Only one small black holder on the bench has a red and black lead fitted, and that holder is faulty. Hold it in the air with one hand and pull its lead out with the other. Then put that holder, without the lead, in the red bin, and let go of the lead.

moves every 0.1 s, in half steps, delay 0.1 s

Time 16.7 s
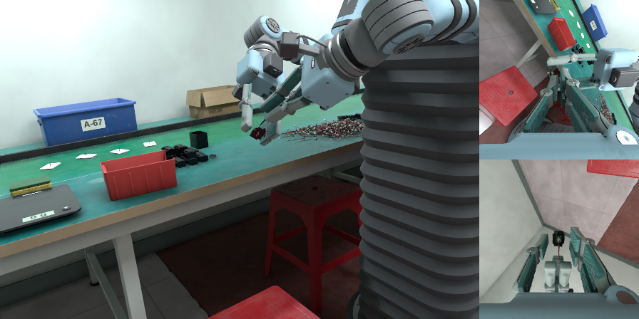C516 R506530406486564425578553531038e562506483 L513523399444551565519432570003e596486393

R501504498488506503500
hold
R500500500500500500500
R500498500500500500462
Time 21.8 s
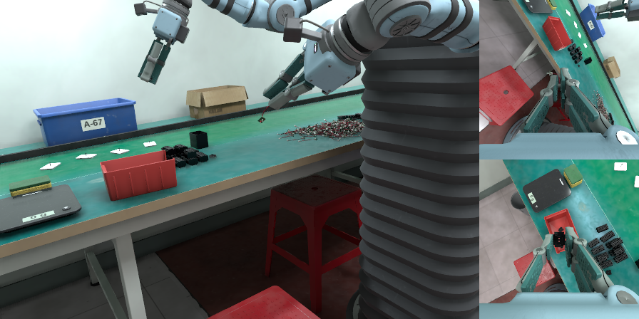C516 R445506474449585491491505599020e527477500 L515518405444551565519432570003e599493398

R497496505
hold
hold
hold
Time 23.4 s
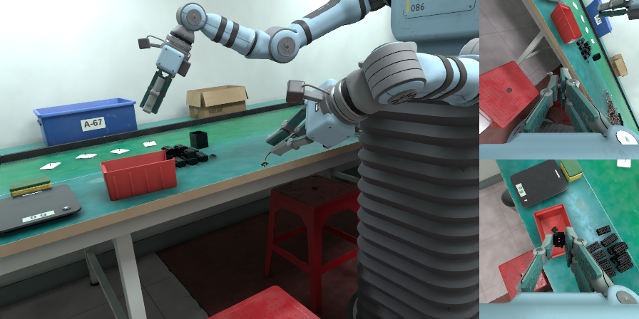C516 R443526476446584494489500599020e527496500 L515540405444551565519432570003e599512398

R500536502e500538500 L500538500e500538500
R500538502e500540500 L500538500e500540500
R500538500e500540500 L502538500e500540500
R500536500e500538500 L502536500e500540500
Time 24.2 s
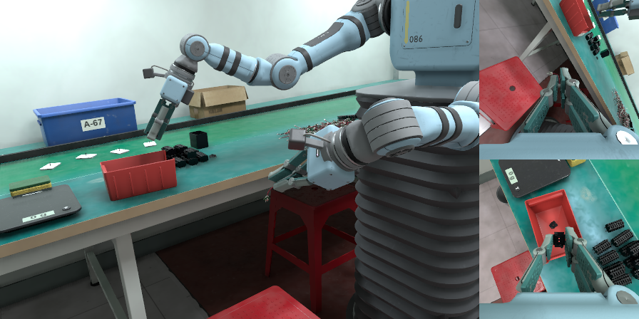C516 R443543476446584494489500599020e527513500 L515557405444551565519432570003e599529398

R500538500e500538500 L500536500e500538500
R500536500e500538500 L500536500e500538500
R500530500e498536499 L500530500e500540500
R500520500e498528499 L500520500e500534500
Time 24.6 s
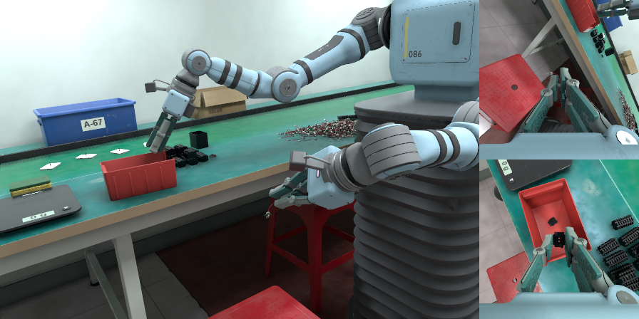C516 R443551476446584494489500599020e527522500 L515565405444551565519432570003e599537398

R500508500 L502508500
hold
hold
hold
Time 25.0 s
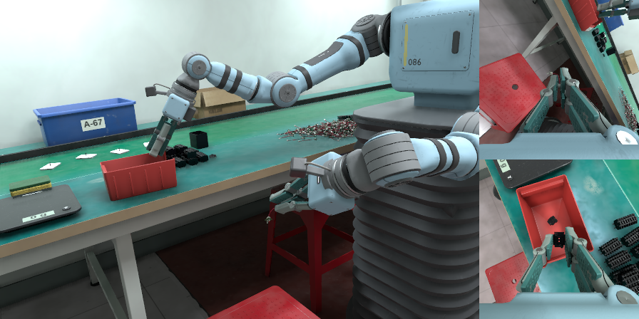C516 R443553476446584494489500599020e527525500 L515566405444551565519432570003e599542398

hold
R491520498 L500502500
R481538496499498502500
R474546496499498504500
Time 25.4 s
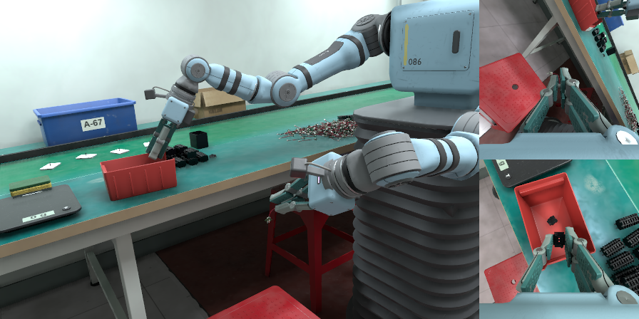C516 R442556476447584494489500599020e527525499 L515566405444551565519432570003e599542398

R472546496497500507500
R475542498
R479536497499500504500
R485526497499500504500
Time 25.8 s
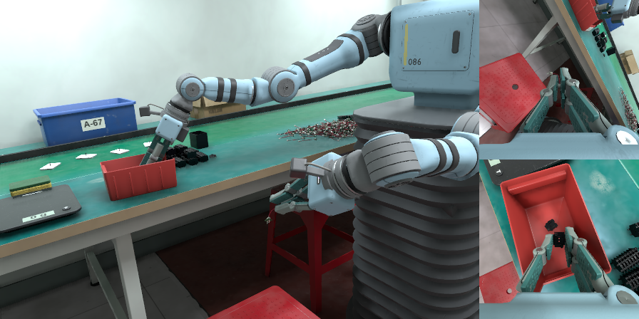C516 R436565475444583492489502599020e526522498 L515567405444552565519432570003e599542398

R489518496499500504513
R495510497
hold
hold
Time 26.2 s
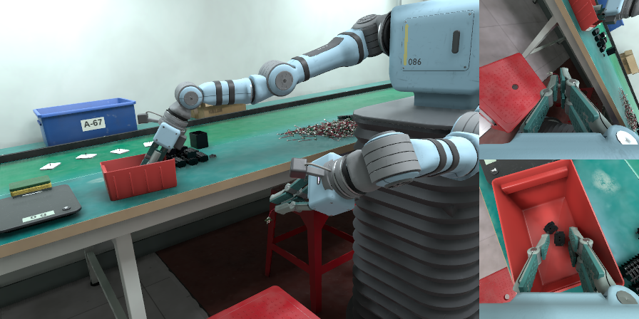C516 R434569475443582492489502599033e524517497 L515567405444551565519432570003e599542398

R500500500
hold
hold
hold
R509482502
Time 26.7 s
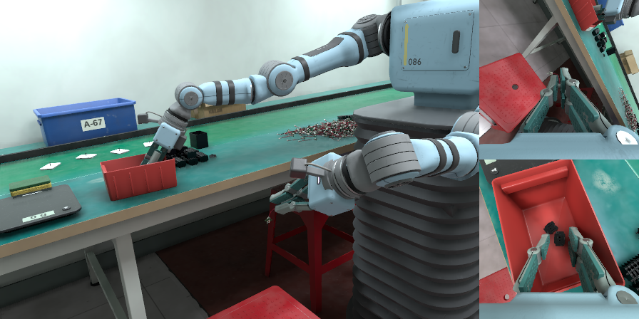C516 R434569475443581492489502599033e524517497 L515567405444551565519432570003e599542398

R519460504498500499500
R528444504490506494500
R531436501481512488500 L499500502
R534436494476516483500 L491498506500498502500
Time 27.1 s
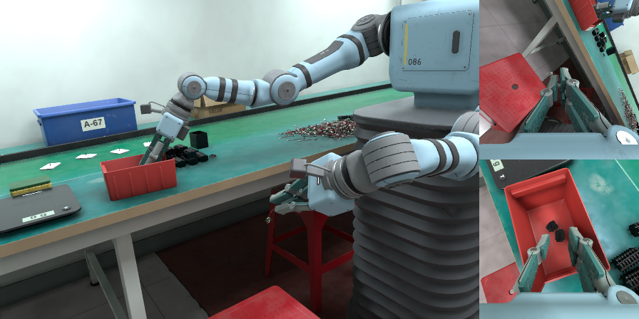C516 R438561475444582491491505599033e526524500 L515567405444551565519431570003e599542398

R536440488473516482500 L481496508503496505500
R538450477473516482500 L470494513504492507500
R541460466473516480500 L463494519506490509500
R545476453475516479500 L462492521507488511500
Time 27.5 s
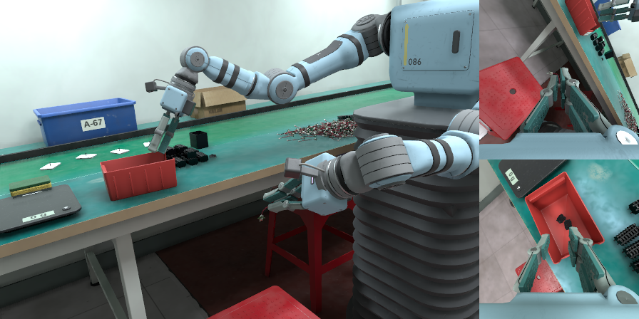C516 R445549473452586481504524597033e525523502 L511566407441548565519431569003e597541399

R547488446476514477500 L464492521507488511500
R552498439478514474500 L462492521506488509500
R553506435478514474500 L463492519506488509500
R554514430480514474500 L464492521507488511500
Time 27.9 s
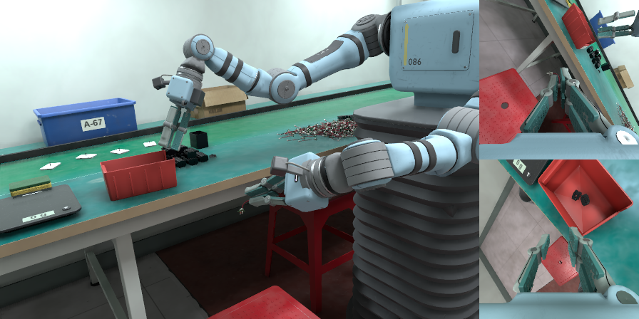C516 R456546461463588470520539590033e526523498 L503564411433541562519428567003e595540403

R556518430481514472500 L464492521507488511500
R557522427483516471500 L464492523506488509500
R557524427485514469500 L466492520506488509500
R559526427487514468500 L471492517506490507500
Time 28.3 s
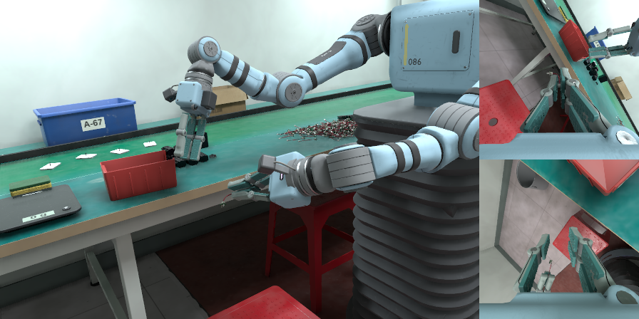C516 R468549446477589462539544581033e529525492 L495563416426533558519427565003e592539407

R558526429489514470500 L480494513503494505500
R549522444490510476500 L491496506
R534514461492506483500 L498498500500498502500
R518508479496504491500
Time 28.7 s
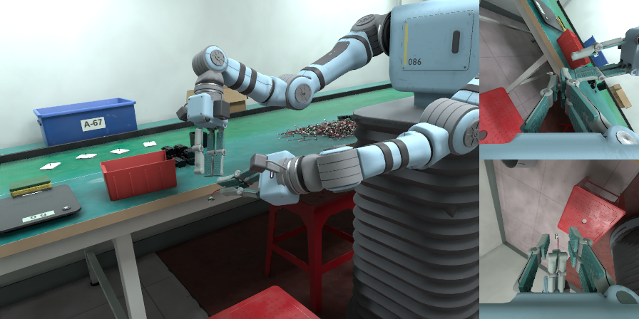C516 R480555432492589456556540573033e533526485 L490561419422528555518426564003e591537409

L500500502
hold
R500498502
hold
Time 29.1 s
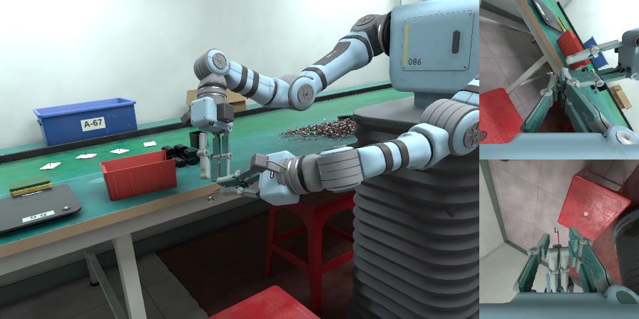C516 R482556429495589455559539571033e533526484 L490562419421528555518426564003e591538409

hold
R499510494500500500484
R495522489
R497526486
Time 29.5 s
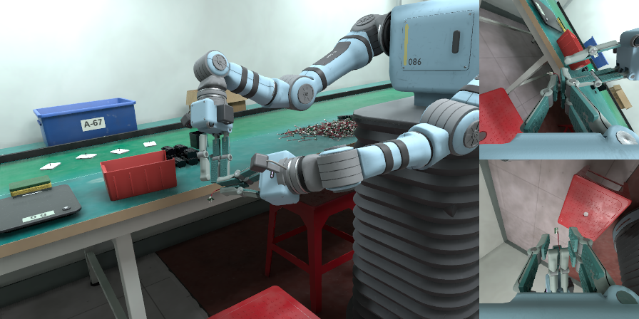C516 R482558429495589455559539571031e534526483 L490561419421528555518426564003e591538409

R497522488
R498518490
R498514492
hold
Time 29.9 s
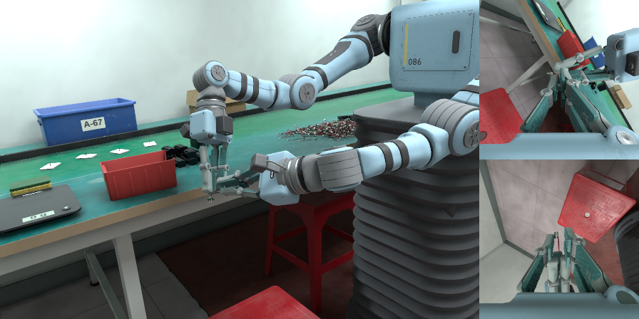C516 R481562426495589455559539571017e534525482 L490562419421528555518426564003e591538409

hold
R502500500498500500482
hold
hold
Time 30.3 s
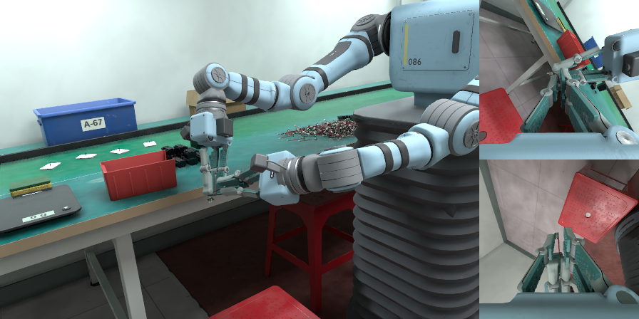C516 R481563426495589454559540571010e534526482 L490561419421528555518426564003e591538409

hold
hold
hold
R498498500500502500500 L500500502500500500516
hold
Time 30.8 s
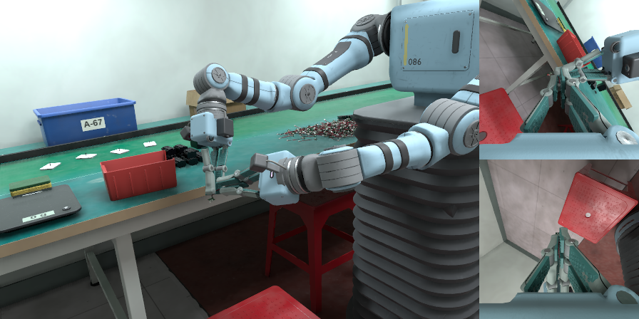C516 R481563426495589454558540571001e534526482 L490561419421528555518426564003e591538409

R500500500
hold
R493502506500500502500 L509498494
R479504515501498504500 L523492484
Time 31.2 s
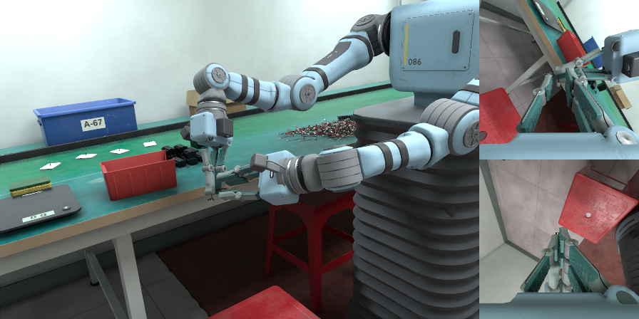C516 R481563426495589454559540570001e534526482 L490561419421528555518426564022e591538409

R466498532503494512500 L537486473
R463484554505488523500 L548482466
R470476573509486529500 L550482466
R476472592511484530500 L545484471
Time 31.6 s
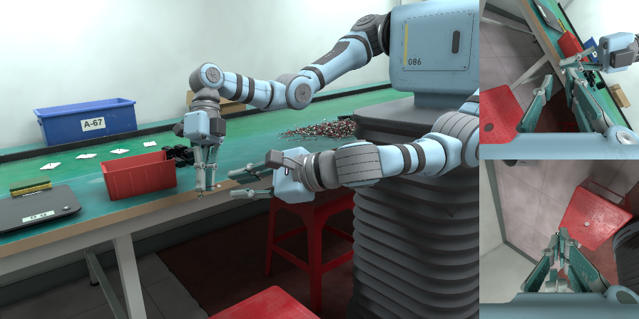C516 R475562433489589455551544574001e532526486 L497559413421528555518426565022e597545408

R483476603513482528500 L528490481
R489482603516484523500 L511496493
R494488606519484522500
R498494609521484522500
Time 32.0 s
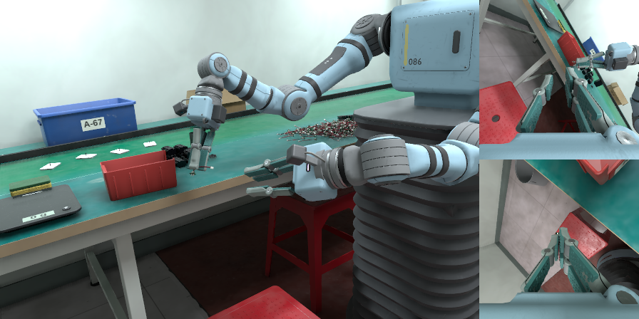C516 R470557453474588460532546583001e532535499 L504557409421528555518426564022e601548406

R504502608525484519500
R506510607527484518500
R506518597529486518500
R506524579526488516500
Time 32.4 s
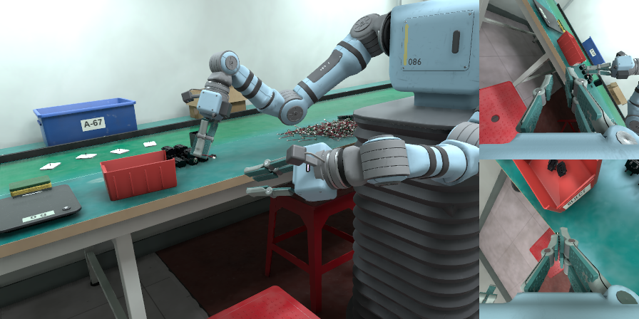C516 R471557477464589472515535592001e534541517 L504557409421528555519425564022e601548406

R504530563524488513500
R504532544521490512500
R502530526516494509500
R501530514
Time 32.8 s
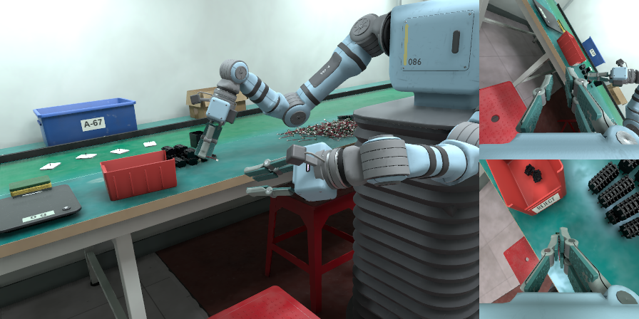C516 R471563491456588483503520598001e539545528 L504557409421528555519426564022e601548406

R501528504502500501500
R502522500
R502512500
R500504500
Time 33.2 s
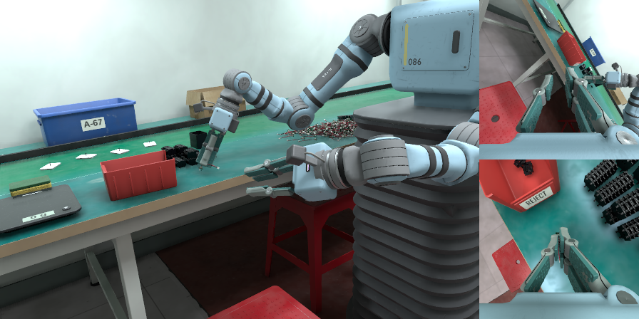C516 R471569492454588486502516599001e542548529 L504557409421528555518426564022e601548406

hold
hold
R500498500500500500520
hold
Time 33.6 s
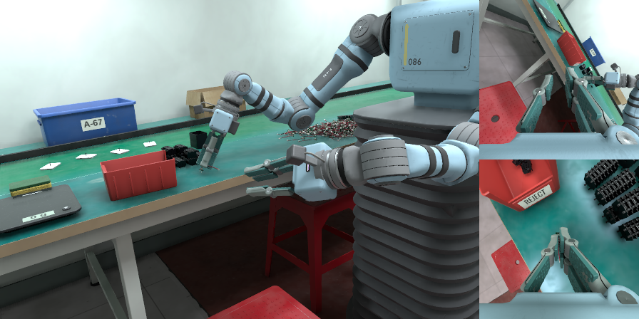C516 R471569492454588486502516599001e542548529 L504557409421528555518426564022e601548406

hold
hold
R502496500
R507482503
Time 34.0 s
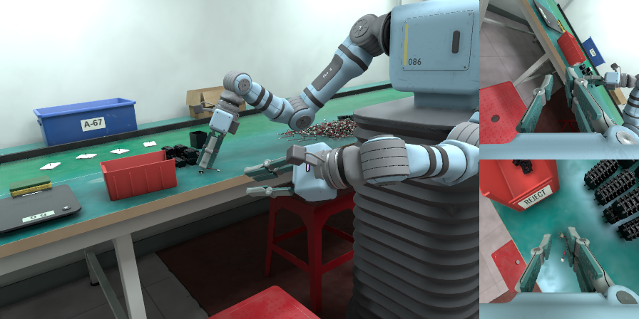C516 R471569492454588486502516599026e542548529 L504557409421528555518426564022e601548406

R513464505
R520446506
R524436505
R522442505
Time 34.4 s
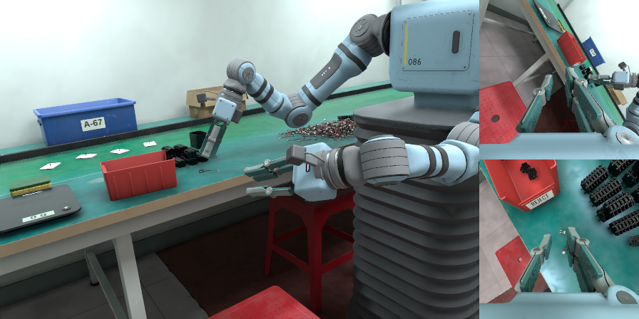C516 R475560493453587486502516599026e540546531 L504557409421528555519426564022e601548406

R515456505
R509476502
hold
hold
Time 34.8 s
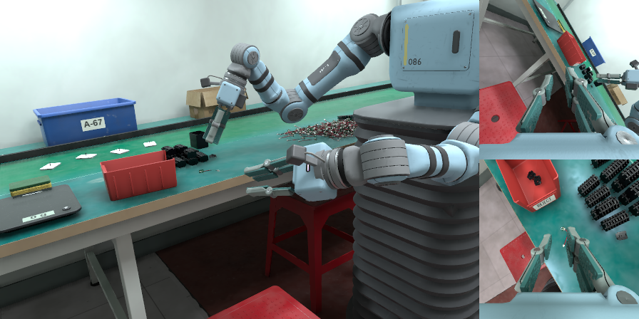C516 R477552494453587486502516599026e537542532 L504557409421528555519426564022e601548406

hold
hold
hold
hold
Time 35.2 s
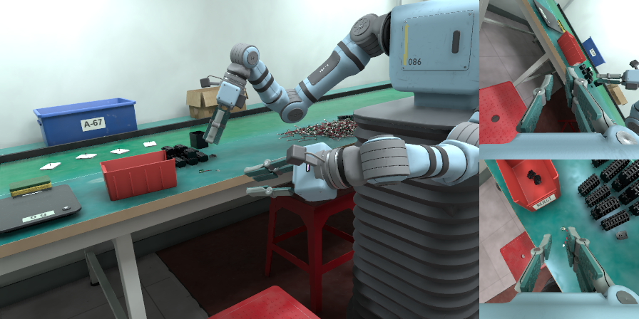C516 R477552494454588486502516599026e537542532 L504557409421528555518426564022e601548406

hold
hold
hold
hold
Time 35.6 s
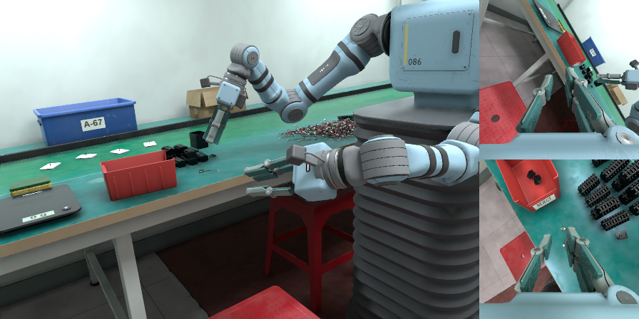C516 R477552494454588486502516599026e537542532 L504557409421528555518426564022e601548406

done
